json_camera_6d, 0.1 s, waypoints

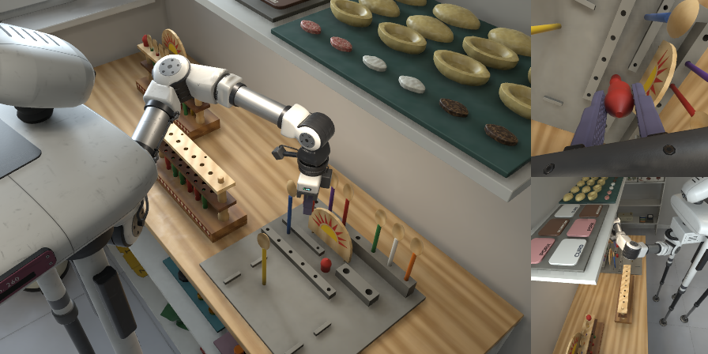R 106 66 1211, 0 73 69, 24 -67 70, 29. Base. Camera 1101, 0 -72 -69
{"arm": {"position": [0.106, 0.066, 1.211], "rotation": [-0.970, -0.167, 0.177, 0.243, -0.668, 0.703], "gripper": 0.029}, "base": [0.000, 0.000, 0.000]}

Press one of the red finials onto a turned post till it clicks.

{"arm": {"position": [0.036, 0.012, 1.236], "rotation": [-0.915, -0.279, 0.291, 0.403, -0.627, 0.667], "gripper": 0.000}, "base": [-0.001, 0.000, 0.000]}
